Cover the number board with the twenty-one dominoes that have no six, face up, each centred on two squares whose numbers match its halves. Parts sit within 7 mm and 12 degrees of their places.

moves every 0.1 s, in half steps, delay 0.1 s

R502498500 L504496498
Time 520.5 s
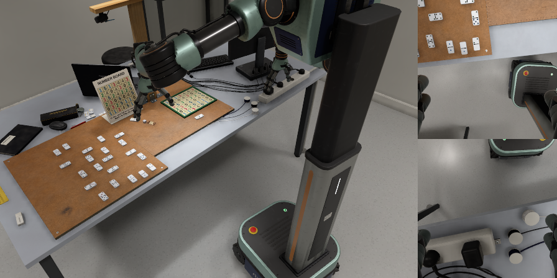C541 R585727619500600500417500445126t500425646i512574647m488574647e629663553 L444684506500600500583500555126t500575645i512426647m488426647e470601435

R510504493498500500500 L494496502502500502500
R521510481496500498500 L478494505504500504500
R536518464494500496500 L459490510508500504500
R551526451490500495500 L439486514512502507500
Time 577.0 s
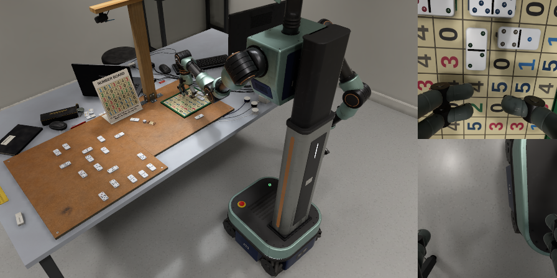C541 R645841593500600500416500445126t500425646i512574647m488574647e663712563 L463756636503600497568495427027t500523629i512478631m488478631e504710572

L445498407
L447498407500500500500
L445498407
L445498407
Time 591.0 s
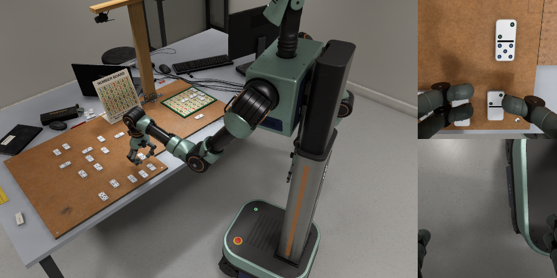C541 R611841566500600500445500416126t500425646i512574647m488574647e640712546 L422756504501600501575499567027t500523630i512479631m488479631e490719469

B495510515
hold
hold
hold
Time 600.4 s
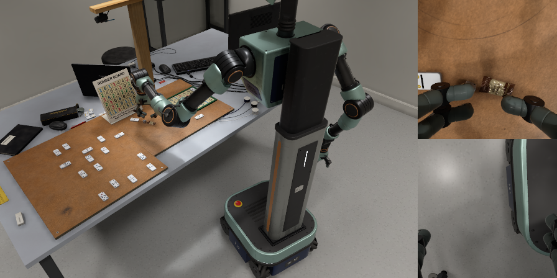C541 R645841575500600500408500460126t500425646i512574647m488574647e658712543 L412756590503600499595497468027t500522630i512479631m488479631e458707527

L425496441502536502500
L425496441500536502500
L423496441500536504500
L429498446502534502500
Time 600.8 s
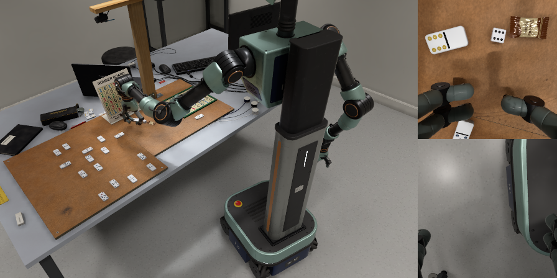C541 R645841575500600500408500460126t500425646i512574647m488574647e658712543 L396756577502600499583498444027t500522630i512479631m488479631e452700523

L439498452502530502500
L454498463500524502500
L469498474500516502500
L487498487500508502500
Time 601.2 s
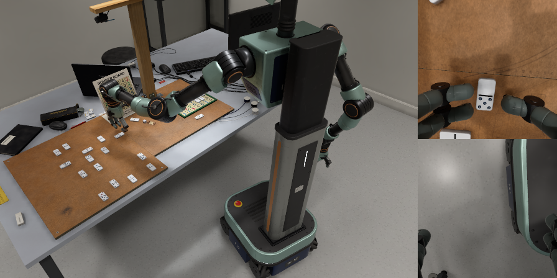C541 R644841575500600500408500460126t500425646i512574647m488574647e658712543 L383756568501600500570499428027t500522630i512479631m488479631e449695523

hold
L502496500
hold
hold
hold
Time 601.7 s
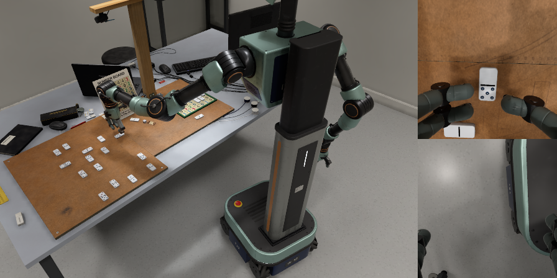C541 R645841575500600500408500460126t500425646i512574647m488574647e658712543 L382756567500600500568500427027t500522630i512479631m488479631e449695523

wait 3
L504518502
L504538502
L502538500
L500524500
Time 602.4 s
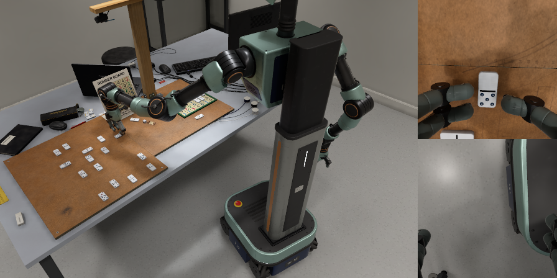C541 R645841575500600500408500460126t500425646i512574647m488574647e658712543 L383761567501600500568500427027t500522630i512479631m488479631e450697525

L502512500
hold
hold
hold
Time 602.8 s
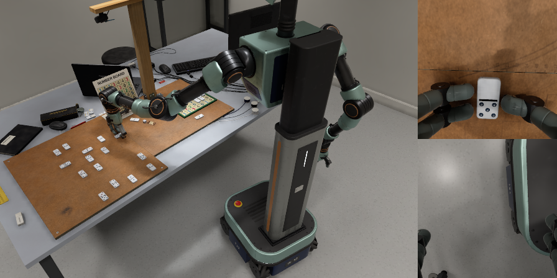C541 R645841575500600500408500460126t500425646i512574647m488574647e658712543 L382764567500600500568500427027t500522630i512479631m488479631e450697526

hold
hold
L500496498
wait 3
Lt500494500i500505500m500505500
hold
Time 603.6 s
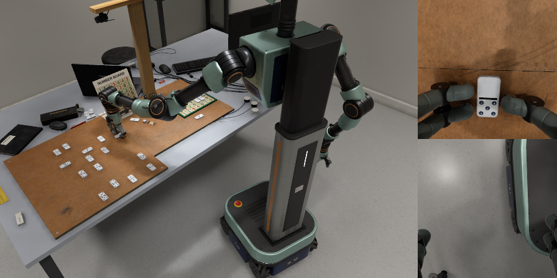C541 R645841575500600500408500460126t500425646i512574647m488574647e658712543 L382764567500600500568500427025t500521630i512480631m488480631e450697526

Lt500495500i500505500m500505500
Lt500497500i500505500m500505500
Lt500501499i500501499m500501499
Lt500499498i500502499m500502499
L502494500t500498497
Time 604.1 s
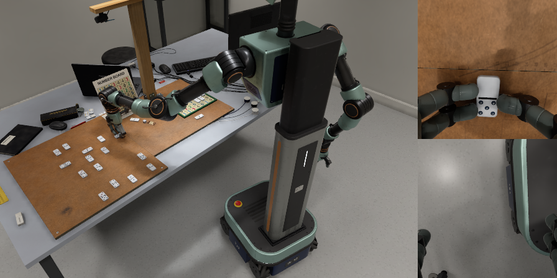C541 R645841575500600500408500460126t500425646i512574647m488574647e658712543 L382764567500600500568500427018t500518630i512484631m488484631e450697526

L502486500t500496498i500502499m500503499
L506478504500506500500
L515472513500518500500i500503499
L528470528500534500500
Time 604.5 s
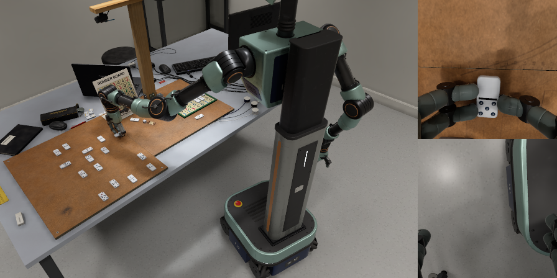C541 R644841575500600500408500460126t500425646i512574647m488574647e658712543 L383761568500600500566500425018t500518629i512483631m488483631e450697525

L540472540498548500500
L549480549498560500500
L553488555498568498500
L555494557498568498500
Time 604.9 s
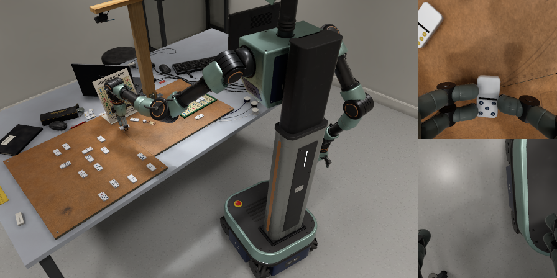C541 R645841575500600500408500460126t500425646i512574647m488574647e658712543 L391756577500600499532499405018t500518629i512483631m488483631e452701527

L557496559498570500500
L555498555498570500500
L557496557498570500500
L557496557498570500500
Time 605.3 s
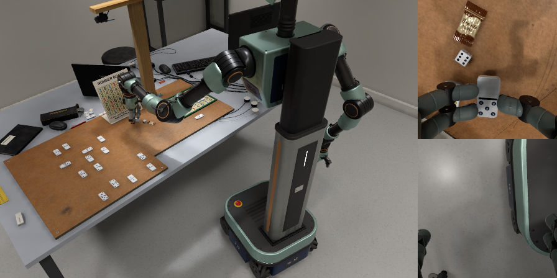C541 R645841575500600500408500460126t500425646i512574647m488574647e658712543 L403756589500600498480498402018t500518629i512483631m488483631e458706534

L557498557498570500500
L555498555498568502500
L555498557498570502500
L557498557498572502500
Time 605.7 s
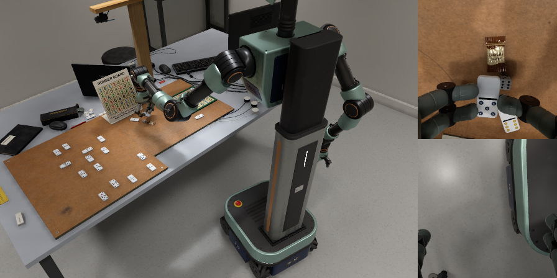C541 R645841575500600500408500460126t500425646i512574647m488574647e658712543 L415756602497600497433496426018t500518629i512483631m488483631e466711543

L557498557500570502500
L557498557500572502500
L557498555500572502500
L557498555500570502500
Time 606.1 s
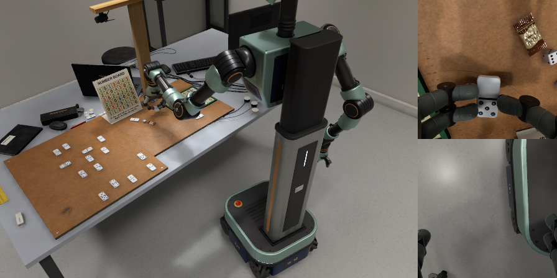C541 R645841575500600500408500460126t500425646i512574647m488574647e658712543 L427756615495600498405494470018t500518629i512483631m488483631e475715552

L557498557500570502500
L555498555500570502500
L551498551500566502500
L542498541500552502500
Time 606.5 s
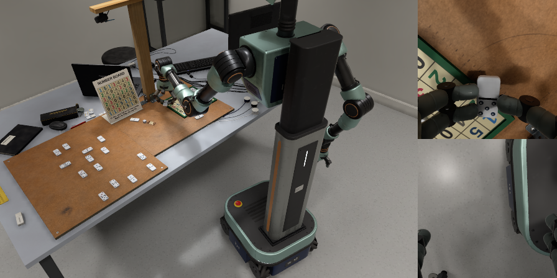C541 R645841575500600500408500460126t500425646i512574647m488574647e658712543 L439756627493600501403493522018t500518629i512483631m488483631e484716561

L528498530500538500500
L517498515502522500500
L508498504502510500500
hold
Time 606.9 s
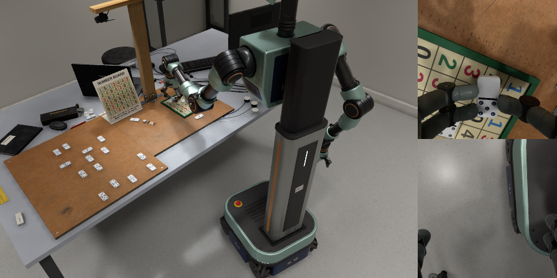C541 R645841575500600500408500460126t500425646i512574647m488574647e658712543 L444756633493600504411492545018t500518629i512483631m488483631e487716564

hold
hold
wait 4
Lt500497499i500503498 B497503496
L500498498 B490510484
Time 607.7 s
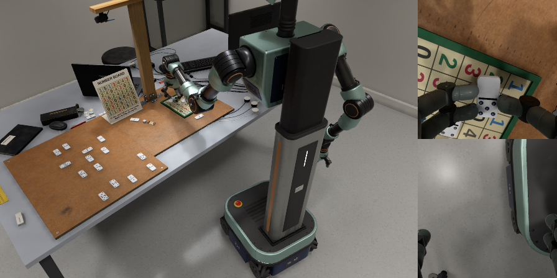C541 R645841575500600500408500460126t500425646i512574647m488574647e658712542 L444756633493600504411492545018t500518629i512484631m488484631e487716564

B480521466
B471532451
B465538441
B462542435
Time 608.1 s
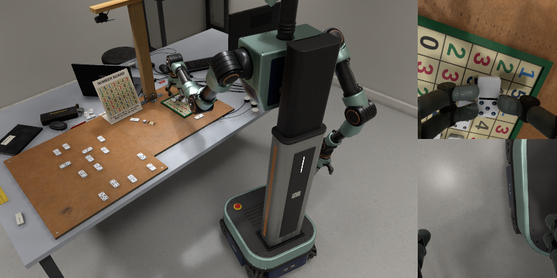C541 R644841554499600500404499471126t500425646i512574647m488574647e652711515 L452755634493600504417492555018t500519630i512484630m488484631e485716560

B463542435
B466539440
B472531450
B480522464
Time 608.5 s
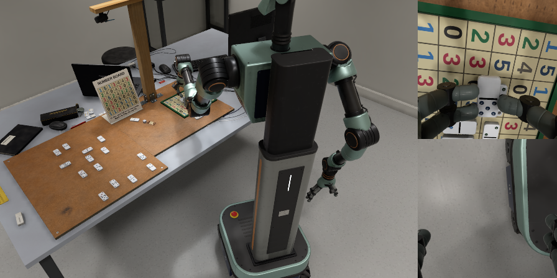C541 R637841519500600500401500489126t500425646i512574647m488574647e638712481 L463755634495600506429492570018t500519630i512484630m488484631e483716555

L502500502 B490511482
hold
hold
hold
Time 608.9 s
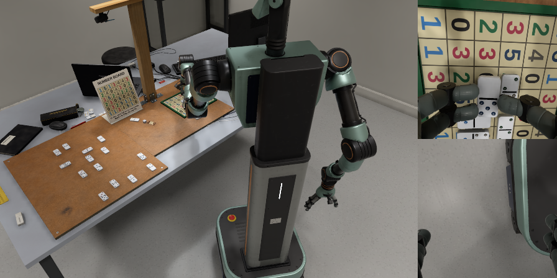C541 R634841511500600500400500494126t500425646i512574647m488574647e635712476 L465756634495600506432492573018t500519630i512484630m488484631e482716555

hold
hold
hold
hold
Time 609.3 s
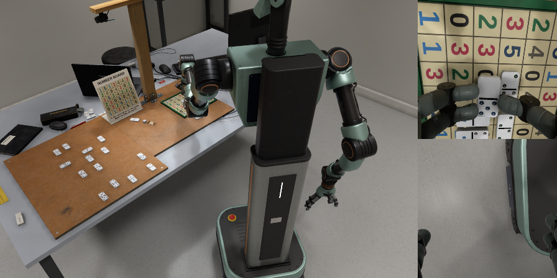C541 R634841511500600500400500494126t500425646i512574647m488574647e635712476 L466756634495600506432492573018t500519630i512484630m488484631e482716555

hold
L504512500
L506524498
L504526498
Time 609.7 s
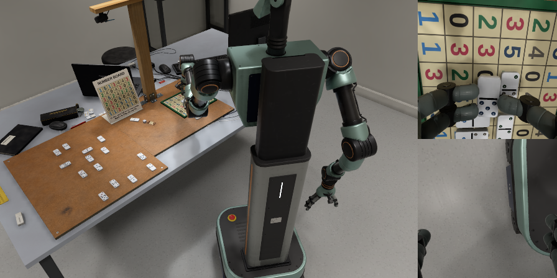C541 R634841511500600500400500494126t500425646i512574647m488574647e635712476 L466758634495600506432492573018t500519630i512484630m488484631e483716554

L500522498
L500512498
L500504498
hold
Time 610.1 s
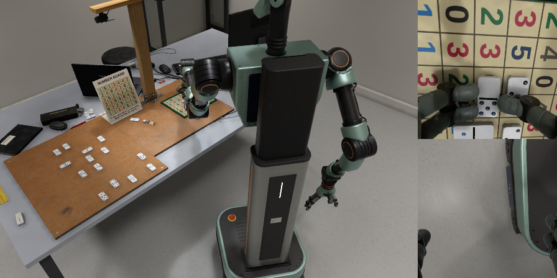C541 R634841511500600500400500494126t500425646i512574647m488574647e635712476 L466762634495600506432492573018t500519630i512484630m488484631e483717554

hold
hold
hold
L500498500
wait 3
L500496498t500498499i500501500m500501499
Lt500500501i500501500m500501500
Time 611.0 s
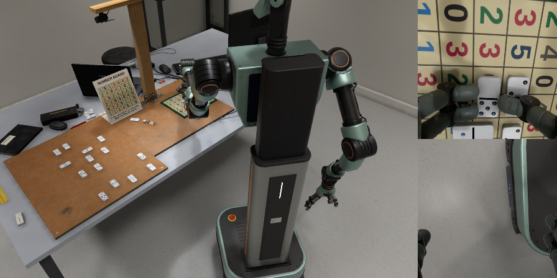C541 R634841511500600500400500494126t500425646i512574647m488574647e635712476 L466762634495600506432492573018t500519630i512484630m488484631e483717554

L500496498t500502500i500498500m500498500
L500494498t500503500i500497500m500497500
L500488498t500504499i500495500m500495500
L498482498m500496500
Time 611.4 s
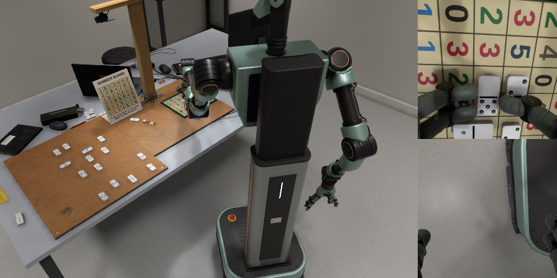C541 R634841511500600500400500494126t500425646i512574647m488574647e635712476 L467761634495600506432492573023t500521630i512481630m488481631e483717554

L485480489500496500500
L469480478500488500500
L452484463500478498500i500499500
L435486452500472498500
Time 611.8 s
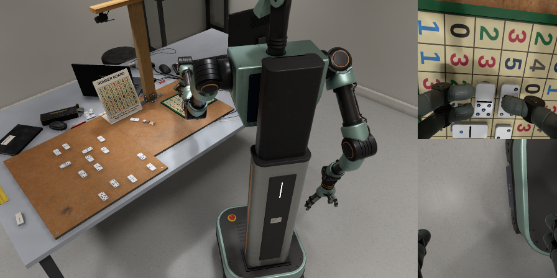C541 R634841511500600500400500494126t500425646i512574647m488574647e635712476 L460757630495600506426492567027t500523629i512479630m488479631e478717551

L421490443498468498500
L417492441498464498500
L417496441498464498500
L415498441498464500500
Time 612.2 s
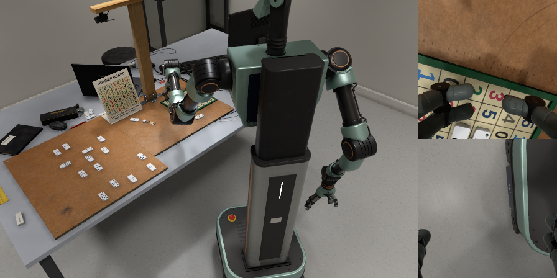C541 R634841511500600500400500494126t500425646i512574647m488574647e635712476 L443756618495600503411494546028t500523629i512478630m488479631e462717541

L417498441500464500500
L417498441500464498500
L417498441500464498500
L415498441498464498500
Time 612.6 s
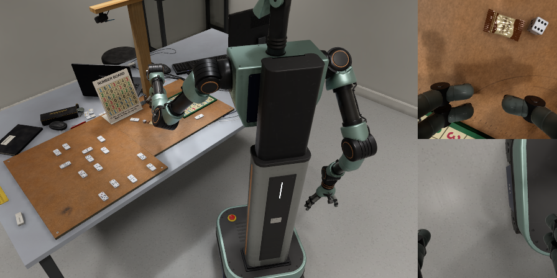C541 R634841511500600500400500494126t500425646i512574647m488574647e635712476 L424756605495600501402495520028t500523629i512478630m488479631e446711528

L417498441498464498500
L415498439500464498500
L417498439502464498500
L417498441500466498500
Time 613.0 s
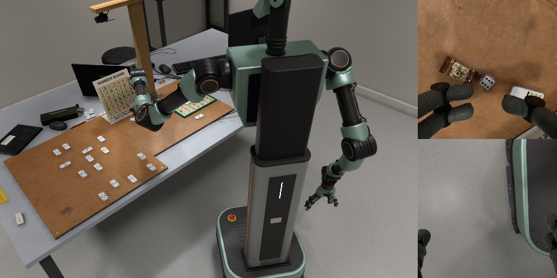C541 R634841511500600500400500494126t500425646i512574647m488574647e635712476 L406756592497600500400497493028t500523629i512478630m488479631e433701517

L415496441500464498500
L419496443500464498500
L417498441500464500500
L415498441502464500500
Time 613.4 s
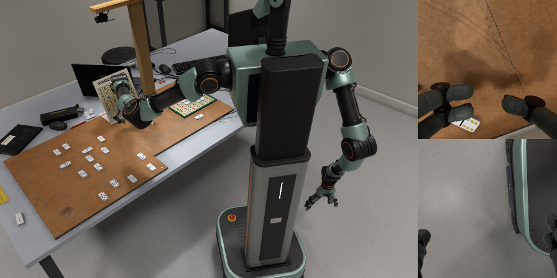C541 R634841511500600500400500494126t500425646i512574647m488574647e635712476 L387756579498600499406498465028t500523629i512478630m488479631e425690510

L419498441502466498500
L419498441500466498500
L421496445500466500500
L433496452500470500500
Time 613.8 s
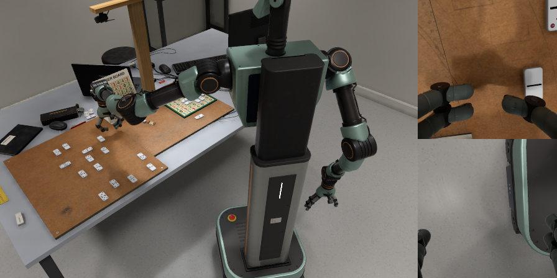C541 R634841511500600500400500494126t500425646i512574647m488574647e635712476 L370756567500600500418500442028t500523629i512478630m488479631e423684509

L450498463500476500500
L467498476500484502500
L485498487
hold
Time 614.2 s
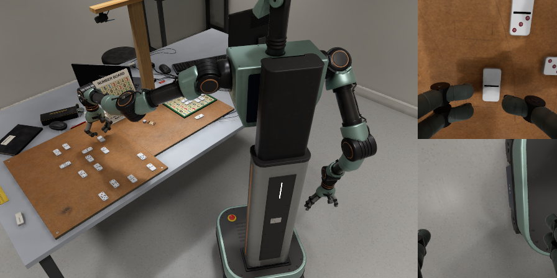C541 R634841511500600500400500494126t500425646i512574647m488574647e635712476 L361756561500600500426500432028t500523629i512478630m488479631e422683512

L502498498500500500500
hold
hold
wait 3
L502496502
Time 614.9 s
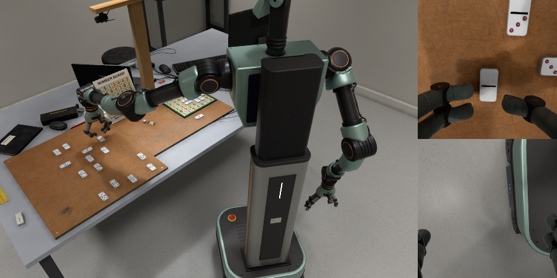C541 R634841511500600500400500494126t500425646i512574647m488574647e635712476 L361756561500600500426500432028t500523629i512478630m488479631e422683512

hold
L502498500
hold
hold
L502518498
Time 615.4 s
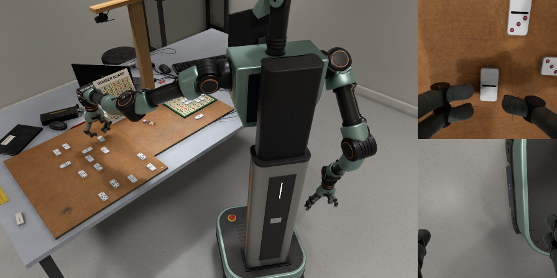C541 R634841511500600500400500494126t500425646i512574647m488574647e635712476 L361756561500600500426500432028t500523629i512478630m488479631e422683512

L502536498500498502500
L502538498
L502526498
L502512500
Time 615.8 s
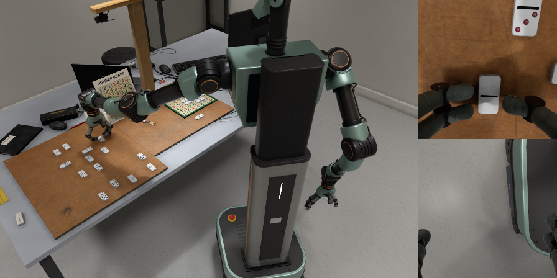C541 R634841511500600500400500494126t500425646i512574647m488574647e635712476 L361763560500600500427500432028t500523629i512478630m488479631e424687515

hold
hold
hold
Lt500494500i500505500m500505500
hold
